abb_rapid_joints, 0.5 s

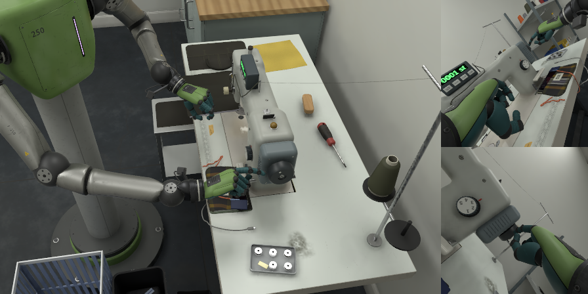R joints 40 2 -42 54 130 -15 -119, 720 103 148, 67 46 -58, 26 59 77, 0, tips 32 78 95, 29 110 121, 6 40 64, -10 37 59, -22 37 55. L joints -27 38 -12 132 -28 -46 61, 413 278 109, 50 7 -86, -86 -10 -51, 12, tips 18 -28 107, 18 -66 108, 6 -44 74, -10 -40 66, -22 -39 59. Camera 1101 -517 1127, -42 53 -74, 78 63 1
T_ROB_R: MoveAbsJ [40.5,1.7,-41.7,54.4,129.5,-14.9,-119.1], vmax, fine, tool0;
T_ROB_R: g_MoveTo 0.0;
T_ROB_R: Set_thumb [32.4,77.7,94.7];
T_ROB_R: Set_index [29.0,109.6,121.3];
T_ROB_R: Set_middle [5.5,40.3,63.9];
T_ROB_R: Set_ring [-9.7,37.4,58.8];
T_ROB_R: Set_little [-22.0,37.4,54.9];
T_ROB_L: MoveAbsJ [-27.5,37.7,-11.7,132.2,-28.3,-46.1,60.5], vmax, fine, tool0;
T_ROB_L: g_MoveTo 12.3;
T_ROB_L: Set_thumb [17.6,-27.6,106.5];
T_ROB_L: Set_index [17.6,-66.1,108.3];
T_ROB_L: Set_middle [6.3,-43.6,74.2];
T_ROB_L: Set_ring [-9.8,-40.0,65.9];
T_ROB_L: Set_little [-21.6,-38.9,59.4];

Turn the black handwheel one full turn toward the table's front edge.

T_ROB_R: MoveAbsJ [66.4,11.8,-86.5,60.7,139.3,3.8,-80.5], vmax, fine, tool0;
T_ROB_R: Set_thumb [32.3,77.8,94.6];
T_ROB_R: Set_index [29.2,110.1,121.8];
T_ROB_R: Set_middle [5.5,40.5,63.4];
T_ROB_R: Set_ring [-9.7,37.9,58.8];
T_ROB_R: Set_little [-21.9,37.4,54.8];
T_ROB_L: Set_thumb [17.5,-26.9,107.1];
T_ROB_L: Set_middle [6.3,-43.7,73.6];
T_ROB_L: Set_ring [-9.9,-40.0,66.0];
T_ROB_L: Set_little [-21.4,-38.8,59.4];
